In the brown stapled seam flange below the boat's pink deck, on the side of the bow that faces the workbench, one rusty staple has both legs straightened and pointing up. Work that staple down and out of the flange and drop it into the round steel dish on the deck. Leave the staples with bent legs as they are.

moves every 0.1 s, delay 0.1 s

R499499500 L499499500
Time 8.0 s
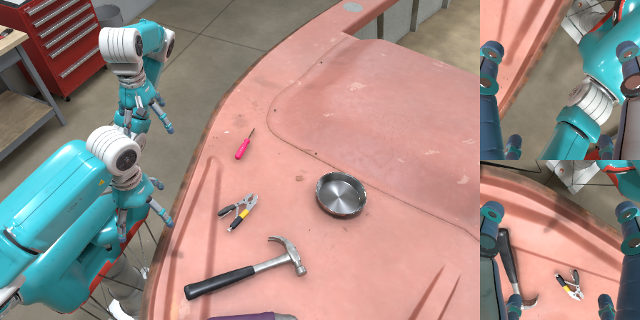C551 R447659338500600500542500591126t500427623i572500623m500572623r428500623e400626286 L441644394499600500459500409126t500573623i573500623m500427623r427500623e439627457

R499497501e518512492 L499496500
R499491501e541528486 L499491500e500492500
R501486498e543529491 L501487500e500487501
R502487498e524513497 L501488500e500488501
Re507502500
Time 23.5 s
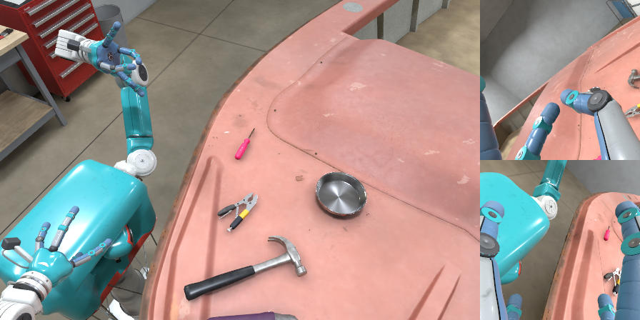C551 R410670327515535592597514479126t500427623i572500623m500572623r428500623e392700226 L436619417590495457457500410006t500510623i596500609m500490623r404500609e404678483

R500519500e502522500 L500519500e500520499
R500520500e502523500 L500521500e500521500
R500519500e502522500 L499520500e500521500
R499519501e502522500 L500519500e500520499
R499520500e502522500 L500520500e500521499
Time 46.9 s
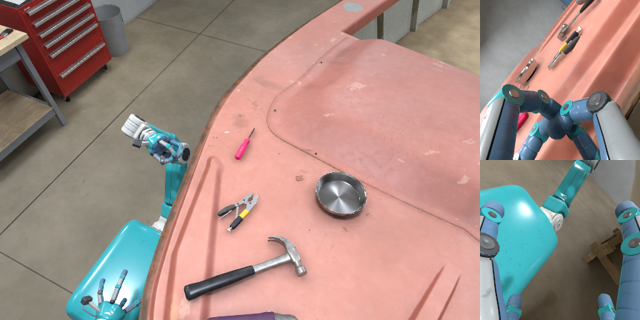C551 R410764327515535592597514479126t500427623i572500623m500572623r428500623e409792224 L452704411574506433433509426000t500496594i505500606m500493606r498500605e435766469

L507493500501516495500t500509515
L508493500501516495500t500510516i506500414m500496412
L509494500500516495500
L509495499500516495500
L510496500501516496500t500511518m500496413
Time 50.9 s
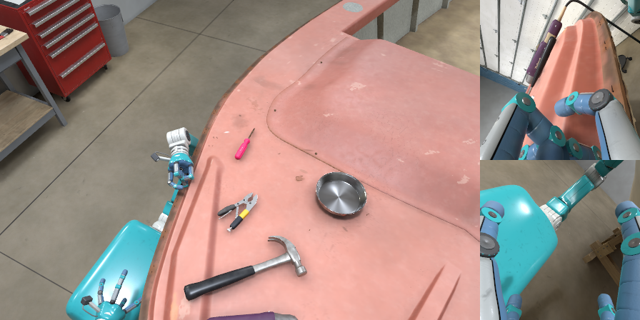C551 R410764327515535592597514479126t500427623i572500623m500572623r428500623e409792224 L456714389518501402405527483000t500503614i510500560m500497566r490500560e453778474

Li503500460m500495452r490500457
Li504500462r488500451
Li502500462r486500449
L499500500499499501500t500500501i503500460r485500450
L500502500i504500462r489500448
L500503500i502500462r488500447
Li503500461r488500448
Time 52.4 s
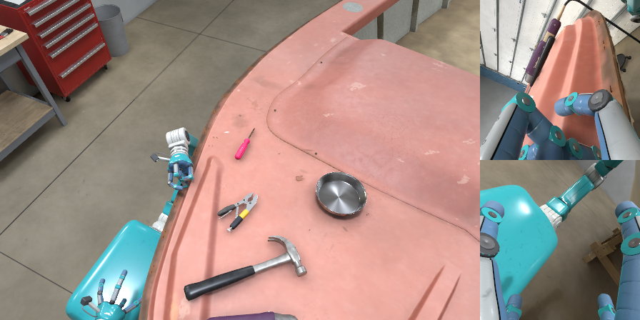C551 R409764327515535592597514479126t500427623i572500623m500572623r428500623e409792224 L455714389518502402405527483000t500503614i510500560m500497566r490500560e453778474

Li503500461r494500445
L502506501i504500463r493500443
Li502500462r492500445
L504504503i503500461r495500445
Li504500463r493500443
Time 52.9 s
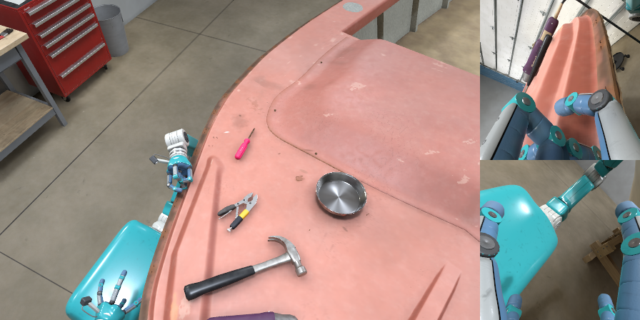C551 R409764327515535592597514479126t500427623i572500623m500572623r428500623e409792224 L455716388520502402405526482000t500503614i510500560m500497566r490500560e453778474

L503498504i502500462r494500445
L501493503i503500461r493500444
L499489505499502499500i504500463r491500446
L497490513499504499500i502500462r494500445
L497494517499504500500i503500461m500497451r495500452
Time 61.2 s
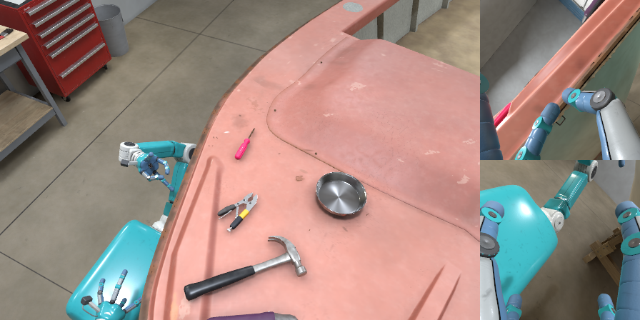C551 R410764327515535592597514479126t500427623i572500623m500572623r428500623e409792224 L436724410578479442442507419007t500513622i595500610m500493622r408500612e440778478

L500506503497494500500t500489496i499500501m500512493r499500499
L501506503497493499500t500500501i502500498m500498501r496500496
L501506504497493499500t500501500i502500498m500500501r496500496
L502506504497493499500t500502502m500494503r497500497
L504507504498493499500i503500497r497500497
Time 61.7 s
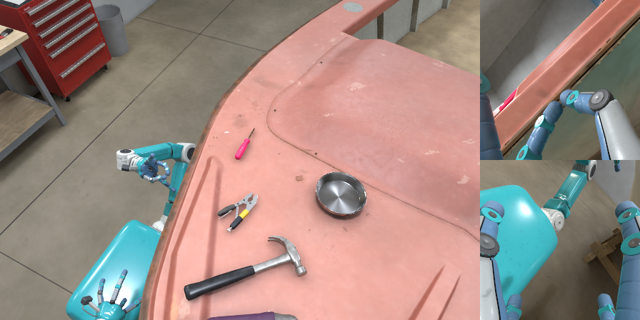C551 R409764327515535592597514479126t500427623i572500623m500572623r428500623e409792224 L437728413585475454453503412002t500510622i594500610m500494622r408500612e439778479

L507507504498493498500
L509507504498493498500
L512507503498493498500
L514507502498494498500
L514504501498496499500
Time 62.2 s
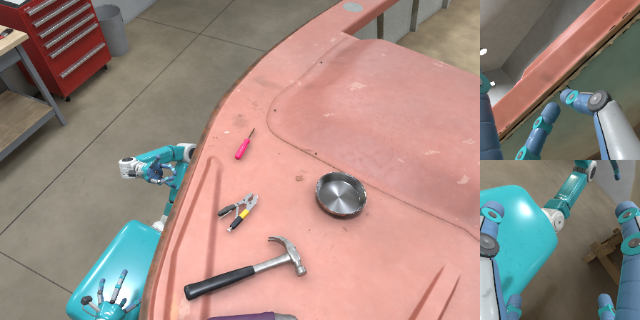C551 R409764327515535592597514479126t500427623i572500623m500572623r428500623e409792224 L443732415589470466464501407006t500510623i594500610m500491623r409500613e441780479

L512502500499498499500
L508500499
L505499499500499500500
hold
L500499500
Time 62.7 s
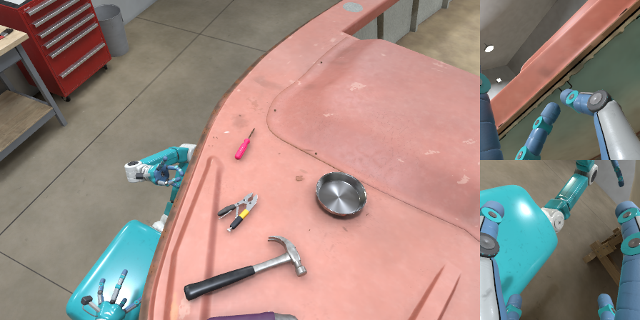C551 R410764327515535592597514479126t500427623i572500623m500572623r428500623e409792224 L447733414590469469467500406006t500510623i594500610m500491623r409500613e444781479

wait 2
L500499500
L501499500500501500500
L504498499
L507497498
L507496499
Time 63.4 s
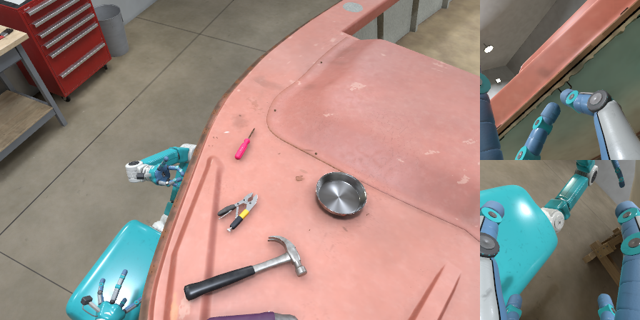C551 R410764327515535592597514479126t500427623i572500623m500572623r428500623e409792224 L449733414589469468466500406006t500510623i594500610m500491623r409500613e445781479

L505495500
L503495499
L502496499
L504497499m500499500
L507498499
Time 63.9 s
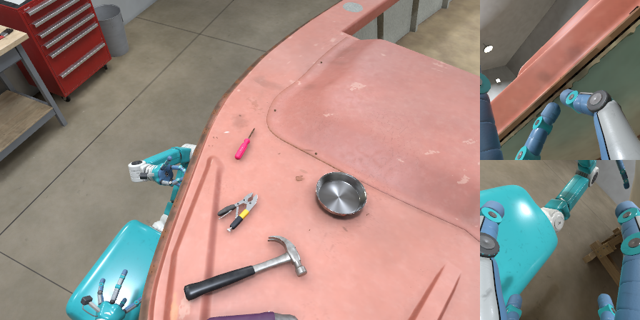C551 R410764328515535592597514479126t500427623i572500623m500572623r428500623e409792224 L452732414589469468466501406005t500510623i594500610m500491623r409500613e446782479

L508498498
L507498498m500498501
hold
hold
hold
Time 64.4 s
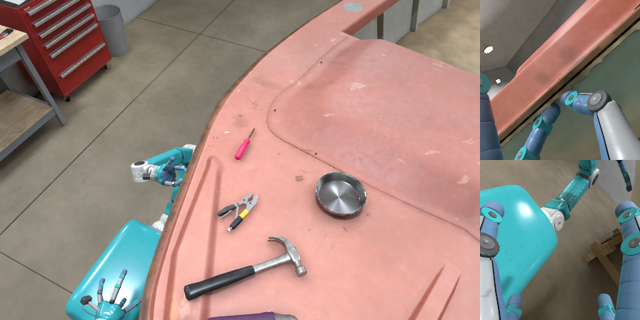C551 R409764328515535592597514479126t500427623i572500623m500572623r428500623e409792224 L454732413589469468466501406004t500509623i594500610m500491622r409500613e447782479

L505498499504498499500m500498502
L507498499508497497500t500502501
L506498499510496497500m500497502
L506499498511496497500m500496503
L506499498511496496500m500495503
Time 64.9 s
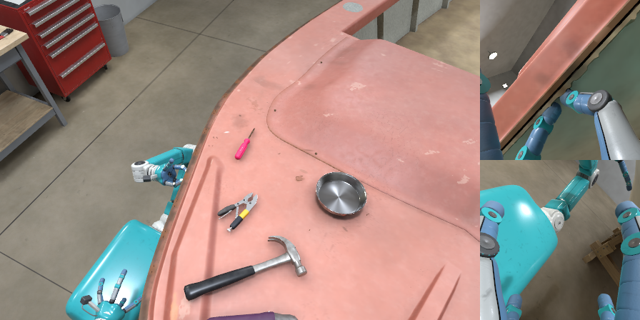C551 R409764328515535592597514479126t500427623i572500623m500572623r428500623e409792224 L454732413590469468471514405004t500509623i594500610m500492622r409500613e448782479

L507499499512496495500m500495503
L507499499512495495500m500494503
L507499499511495496500
L507498498508497498500t500501501m500493503
L507498498
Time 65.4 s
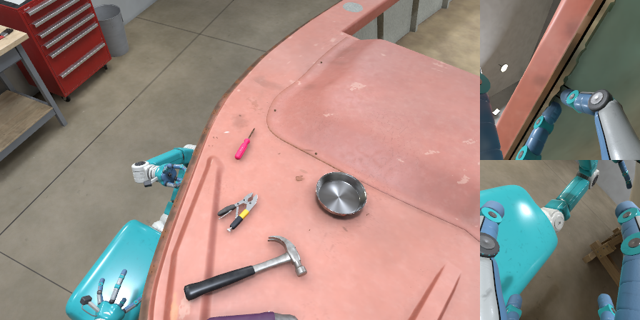C551 R409764328515535592597514479126t500427623i572500623m500572623r428500623e409792224 L454732414589468468477530407004t500510623i595500610m500493622r409500613e448783479

L507498498t500500501m500492503
L507498498503499500500m500491503
L507498498502499501500
L507499499496501503500m500490504
L507500499490504505500
L507501500486505507500m500489504
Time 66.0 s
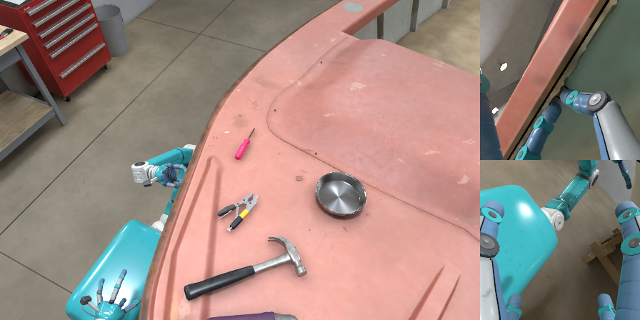C551 R409764327515535592597514479126t500427623i572500623m500572623r428500623e409792224 L454732413589468468474521406006t500510624i595500610m500491623r409500613e448783479

L506501500485506507500
L505502500485506507500
L504502500485505507500m500502499
L504502499489503505500m500506498
L504501499494502503500t500499499m500507497
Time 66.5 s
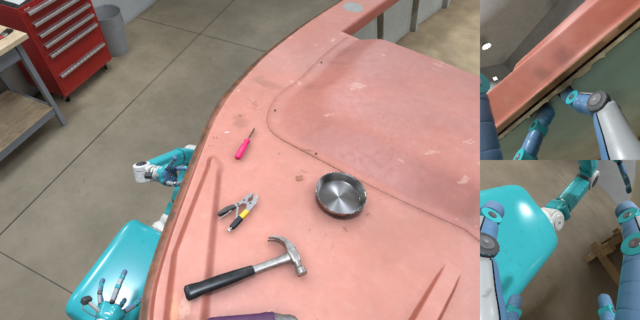C551 R409764328515535592597514479126t500427623i572500623m500572623r428500623e409792224 L455733413589468468464492407012t500510624i595500610m500485625r409500613e449784479

Lm500505498
L503501500
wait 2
L502503499
L501504499
L501506499t500498499
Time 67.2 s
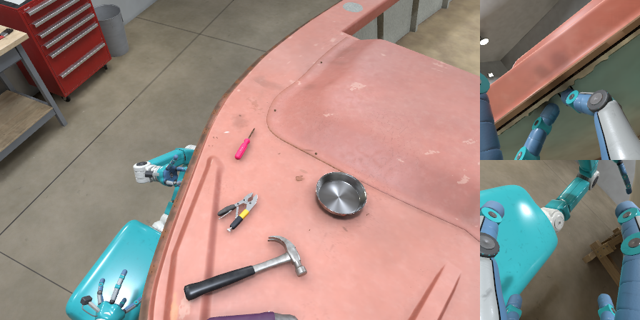C551 R409764327515535592597514479126t500427623i572500623m500572623r428500623e409792224 L455733413589468468463490408008t500511624i595500610m500490623r409500613e449784479

L501508499
L502509499
L501508499
L499506500t500498499
L498505500
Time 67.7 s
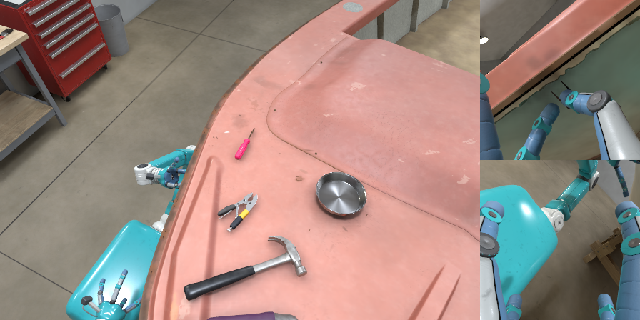C551 R410764327515535592597514479126t500427623i572500623m500572623r428500623e409792225 L456737413589469468463490408006t500509623i595500610m500490623r409500613e450785480

L499505500
L499504501
L499504501t500501500
L499503500t500501501
L499501500
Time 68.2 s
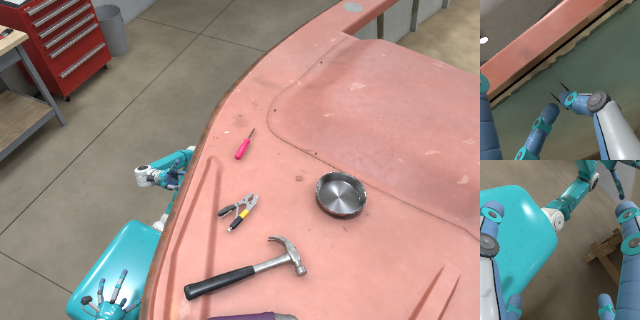C551 R410764327515535592597514479126t500427623i572500623m500572623r428500623e409792225 L456740413589469468463490408005t500508622i595500610m500490623r409500613e451786480

Lt500501501
hold
hold
L492498501500502501500
L484497502501504502500
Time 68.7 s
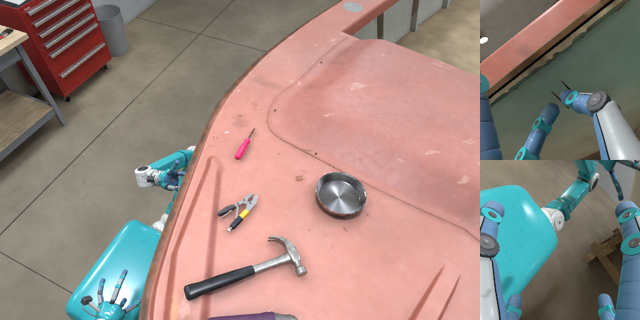C551 R410764327515535592597514479126t500427623i572500623m500572623r428500623e409792224 L455740413589469467463490408006t500509623i595500610m500490623r409500613e451786480

L477495501503507502500
L474493498504509503500
L474490494504511504500t500501500e489490498
L476488491504513505500
L482490490504512504500
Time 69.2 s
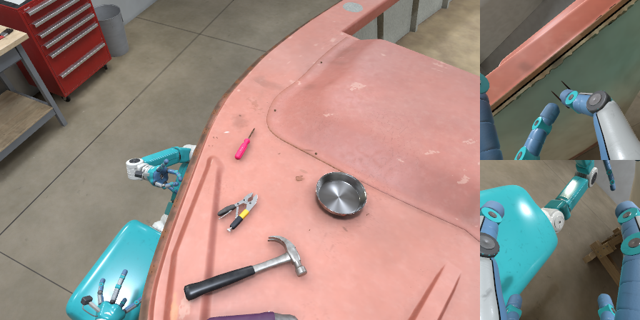C551 R409764327515535592597514479126t500427623i572500623m500572623r428500623e409792224 L442737411584477451449492415007t500510623i595500610m500490623r409500613e445781479

L486491491503509503500
L493494495502505502500
L497497498
Lt500499499
hold
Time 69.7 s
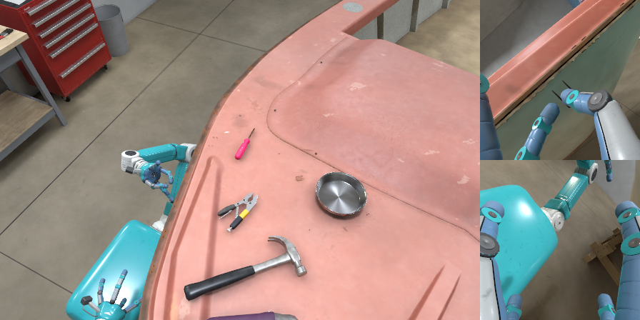C551 R410764327515535592597514479126t500427623i572500623m500572623r428500623e409792224 L438734407579483441440493421007t500510623i595500609m500490623r409500613e443780479

hold
hold
hold
hold
R499497500 L499497501t500500501
R499493501e499495501 L499494501e499496502
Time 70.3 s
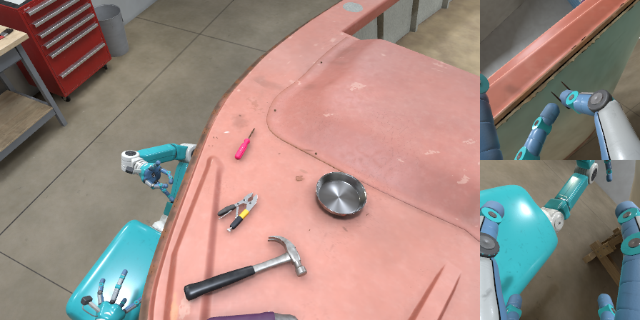C551 R410764327515535592597514479126t500427623i572500623m500572623r428500623e409792225 L437734407579483441440493421006t500509622i595500609m500490623r409500613e443780479

R498489501e497491501 L498490501e497493503
R498487501e496489500 L498487501e497490504
R499485500e496487501 L499484500e497487504
R499481500e496484501 L499481500500500499500e496484504
R499478501500500499500e496482502 L498479501e496483504
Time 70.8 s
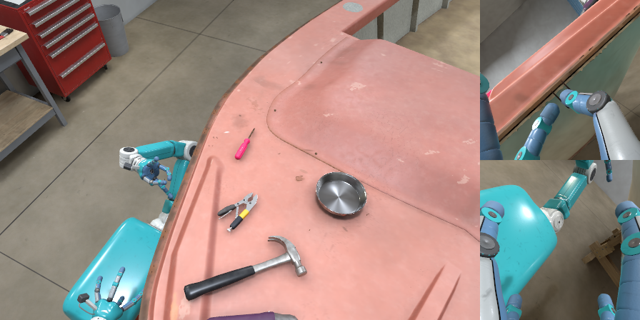C551 R409757328515535592597514479126t500427623i572500623m500572623r428500623e408785225 L437727408579483441440493421006t500509623i595500609m500490623r409500613e440773481

R499476501e496480503 L498476501e494481503
R500475500e497479503 L500475500e494481503
R500477500e497480502 L500476500t500501500e495481503
R499479500e496482501 L499479500e496481503
R499480500e496482501 L500481500e497482503
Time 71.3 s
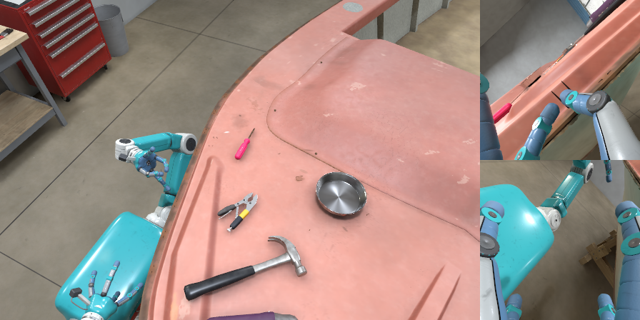C551 R409744328515535592597513479126t500427623i572500623m500572623r428500623e405774226 L437714408579482441439494421007t500510623i595500609m500490623r409500613e437762482

R499480500e497482501 L500480500e497482503
R500478501e497480502 L499477501e496481503
R500479501e496481501 L499479500e497481503
R500479500e496482501 L500479500t500499499e498481503
R500478500e497481501 L500478500e497480502
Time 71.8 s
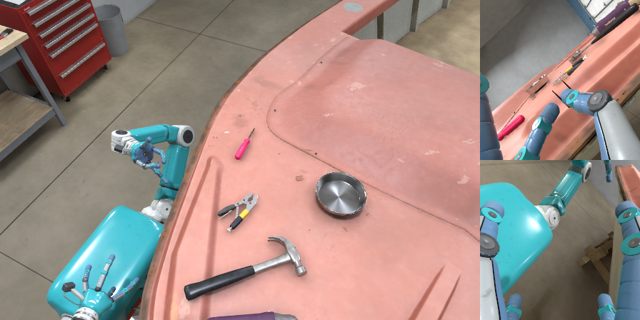C551 R409733328515535592597513479126t500427623i572500623m500572623r428500623e404763227 L437704408579482441439494421007t500510623i595500609m500490623r409500613e435752484

R499479500e497481501 L499479500e497481502
R499480500e497482501 L499480500e498482502
R500481500e498483501 L500480500e498482502
R500480500e498482501 L500480500e498482503
R500478500e498481501 L499479501t500500501e497481502
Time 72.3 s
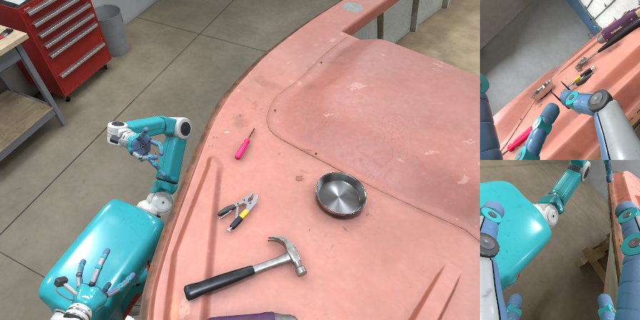C551 R409722328515535592597513479126t500427623i572500623m500572623r428500623e402753228 L437692408579482441439494421006t500509622i595500609m500490623r409500613e434741485

R500478500e498481501 L499478500e497481502
R500480500e498482501 L500479500e498481502
R500480500e497481500 L500480500e499481502
R499480500e497481500 L500480500e499481502
R499478500e498480501 L500478500e498480502
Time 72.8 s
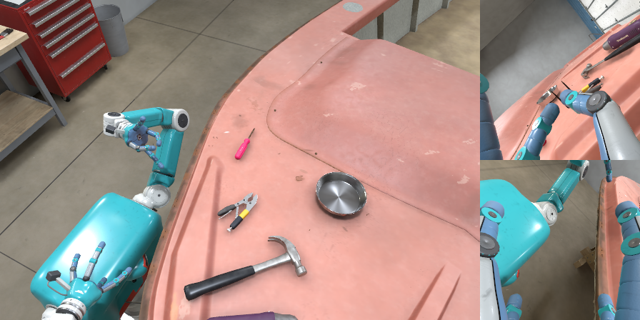C551 R409711328515535592597513479126t500427623i572500623m500572623r428500623e401743228 L437681408579482441439494421006t500509623i595500609m500490623r409500613e432730486

R500478500e499480501 L500478500e498480501
R500479500e498481501 L500479500t500501500e499481501
R500480500e498482501 L500480500e499482501
R500481500e499482501 L499480500e498482501
R500481500e499482501 L499481500e499482501
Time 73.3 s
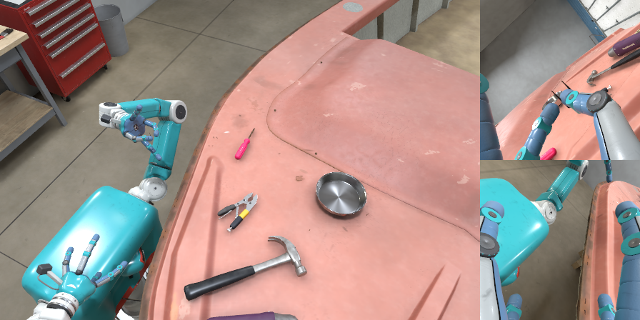C551 R409700328515535592597513479126t500427623i572500623m500572623r428500623e400732229 L437670408579482441439494421007t500510623i595500609m500490623r409500613e431719486

R500481500e499482500 L500481500t500500499e499482501
R500479500e499481501 L500480500e499481501
R499478501500500501500e499480501 L500479500e498480501
R499479501e499480501 L500479500500500501500t500499500e498480501
R500479500e499481500 L500479501e499480501
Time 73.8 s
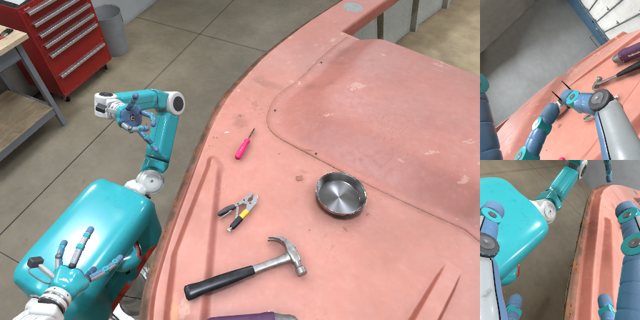C551 R409689328515535592597514479126t500427623i572500623m500572623r428500623e399722229 L437659407579482441439494421007t500510623i595500609m500490623r409500613e430709487

R500478499e499481500 L500478500e499480501
R500479500e499481500 L499479500e499480501
R500480500e499482500 L499480500e500481501
R499480500e499482500 L499480500t500500501e500481501
R499480500e500481500 L500479500e500481501
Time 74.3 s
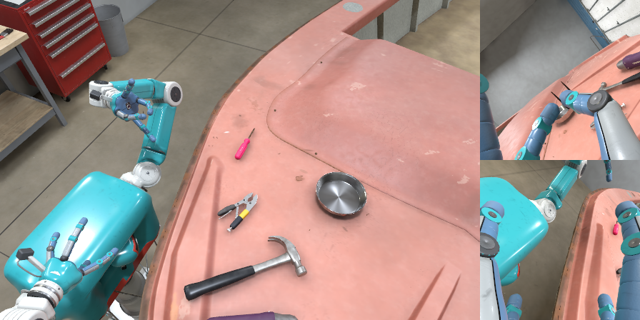C551 R409678327515535592597514479126t500427623i572500623m500572623r428500623e399711229 L437649407579483441439493421006t500509623i595500609m500490623r409500613e430697487

R500479501e500480500 L500478500e499480501
R500478500e500480500 L500478500e499480501
R500480500e499481500 L499480500t500501500e501481501
R500483500e499484499 L500484500e503483501
R500486500e499487499 L500486500e503485501
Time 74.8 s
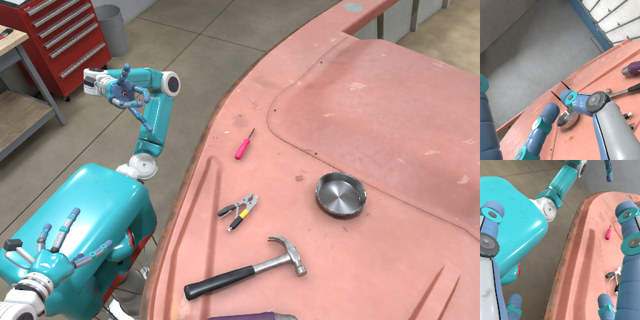C551 R409668328515535592597514479126t500427623i572500623m500572623r428500623e399700229 L437638407579483441439493421007t500510624i596500609m500490623r409500613e430687488

R499489500e500491499 L500489500e502489501
R499493500e500494500 L500493500t500500499e500494501
hold
hold
hold
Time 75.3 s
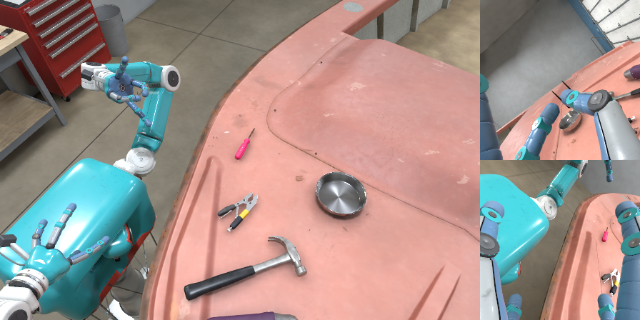C551 R409664327515535592597514479126t500427623i572500623m500572623r428500623e399698229 L438634407579483441439493421007t500510623i596500609m500490623r409500613e430683488

hold
Ri501500500r499500500 Lt500499500
Ri506500497r494500497 L499498501
Ri512500494r488500494
Ri515500492r485500492 Lt500500501
Ri514500491r486500491
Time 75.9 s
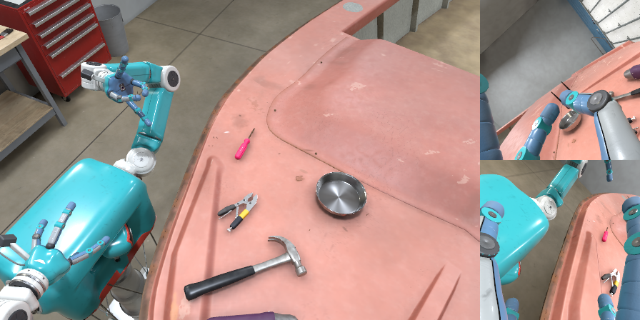C551 R410664327515535592597514479126t500427623i583500618m500572623r417500618e399698229 L438634408579483441440493421006t500509623i596500609m500490623r409500613e430683488

Ri510500493r490500493
Li501500499
Ri505500496r495500496
hold
R501498500t500507500i504500496m500494500r496500496 L502497500500500499500
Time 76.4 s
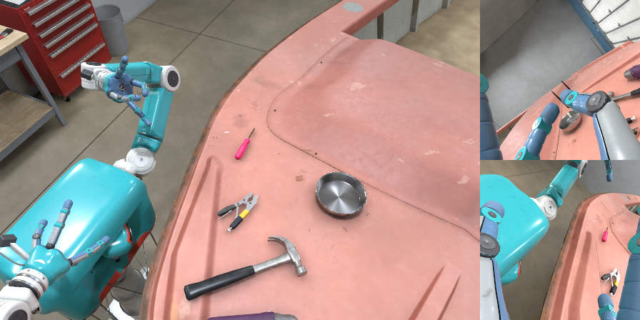C551 R410664327515535592597514479126t500427623i593500611m500572623r407500611e399698229 L438634408579483441439493421006t500510624i595500609m500490623r409500613e430683488

R505497500499499498500t500512500m500489500 L507494499500501497500t500500499
R510496500499498496500t500511500m500489500 L514491499500503495500
R515494500499498496500t500509499m500490499 L521488499499504493500
R517494500498498495500t500507499m500490499 L525486497499504491500t500505500m500496500
R517494500497497495500t500505500m500490500 L525485495499504491500t500506500
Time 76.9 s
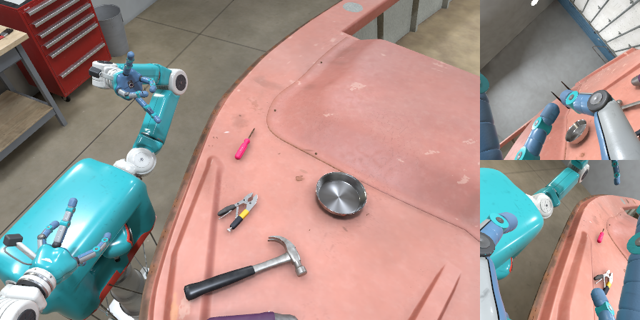C551 R416662327514536592598507482100t500443623i593500612m500556623r407500612e403697232 L446629407573474437435500424008t500510623i595500610m500490623r409500613e440687487

R516493500498497495500t500505500m500489500 L522485493499505491500t500509500m500494500
R516493500498498495500t500506500m500488498 L520486490500505491500t500508500m500494500
R516494500498498495500t500508500m500489496 L518489486500505491500t500509500m500493500
R516493500498497495500t500508500m500488492 L515492484500505491500t500508500m500494500
R516493500498497495500t500508500m500487490 L513495482501505491500t500509499m500492500
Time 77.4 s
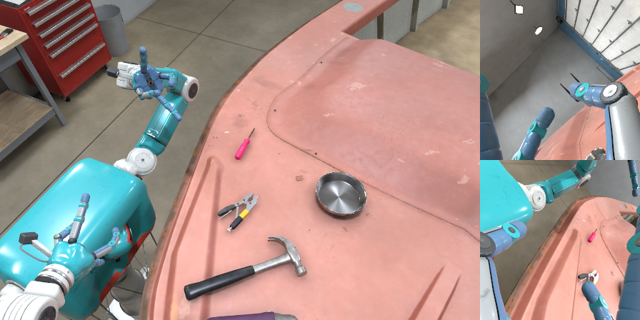C551 R425660327513539591599497488073t500453623i593500612m500539619r407500612e408696237 L457623400562463431429511431029t500524623i595500610m500481623r409500613e448691485

R516493500498498495500t500507497m500488492 L512498481501505492500t500508499m500493500
R516494501498498494500t500508494m500489495 L511501481501506492500t500509499m500492500
R516494501497498494500t500510491m500490498 L511504481502507492500t500507500m500494500
R517493501497498495500t500512491m500494499 L512506481502506492500t500509500m500492500
R517493501498498495500t500510494m500495500 L511507481502506493500
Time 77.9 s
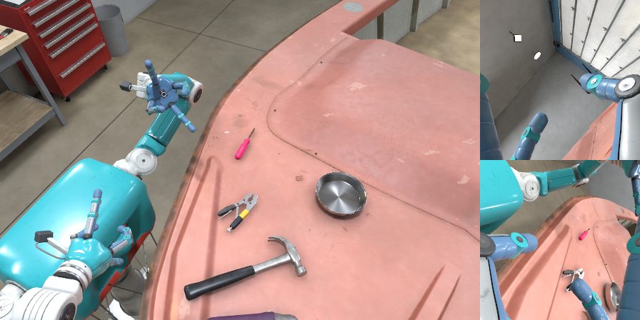C551 R435657328513542590599486492042t500468614i593500612m500523611r407500612e413694242 L464624389547457423424525439052t500536622i595500610m500471623r409500613e451694484

R516494501498498495500t500508497 L510508481502507493500t500509500m500491500
R515494502498498495500t500506499 L509509481502508493500e503502498
R516494502498498494500t500505500 L510509482502508494500t500508500m500492500
R516494502497498494500t500505500 L510509483502508495500t500505501
R515494502497498495500t500504499m500497499 L509510482502508494500t500507500m500492500
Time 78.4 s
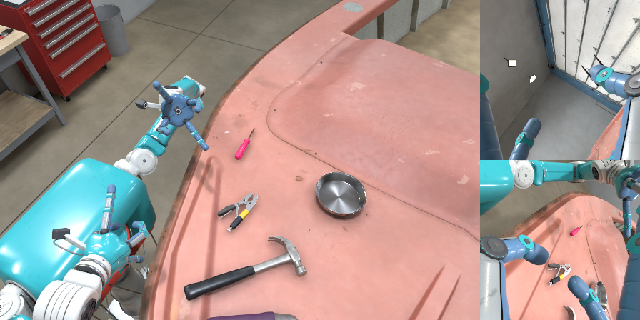C551 R444654329513544589597476498029t500478611i593500612m500520611r407500612e416691248 L470630379530455416420536452074t500547622i595500610m500460623r408500613e453694483

R516495502498499495500t500501500m500499500 L509510482503508494500t500505500
R517495502498499494500t500501500i502500498r498500498 L510510482503508495500t500507500m500492500
R516495502498499494500m500501500 L509510483502508495500m500494500
R515495503498499494500i502500498r498500498 L508510483502508495500t500505500m500494500
R516495504497498495500i502500498r498500498 L508510483503508495500t500502500
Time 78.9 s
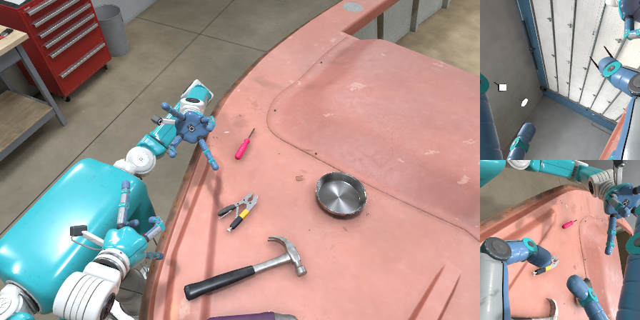C551 R453652330516546587594466501026t500480611i591500613m500519611r409500613e419687253 L475637369512457410418546467092t500556622i595500610m500451623r408500613e461696478

R516495504497498495500 L508509483503508496500t500501501
R515496504498499494500 L508508483503508496500t500499501
R516497504498499494500 L508509482503509496500t500497501
R516497504498499494500 L508509482503509496500
R516498505498499494500 L509509483503508496500t500497500
